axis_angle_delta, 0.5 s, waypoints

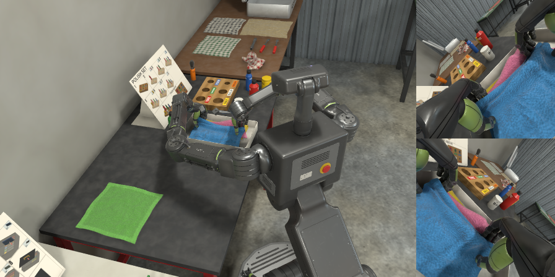R 493 9 46, 4 -3 -100, 84 -54 5, 41, tips 15 18 124, 21 75 125, 4 75 125, -13 74 121, -28 76 109. L 631 142 50, 5 -4 -100, -52 85 -6, 41, tips 15 -19 125, 21 -75 125, 4 -74 126, -13 -75 122, -27 -76 109. Base. Camera -879 743 1206, 73 -31 -61, -43 -90 -6

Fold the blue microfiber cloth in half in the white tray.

right position: 0.2 -0.3 0.8; gripper: 4.0; thumb: 0.0 0.1 0.0; index: 0.0 -0.1 0.0; middle: 0.0 0.0 0.0; ring: 0.0 0.1 0.0; little: 0.0 0.0 0.0
left position: 0.2 -0.3 0.8; gripper: 4.1; thumb: 0.0 0.0 0.0; index: 0.0 0.0 0.1; middle: 0.0 0.0 0.0; ring: 0.0 0.0 0.0; little: 0.0 0.0 0.0
base: 0.0 0.0 0.0
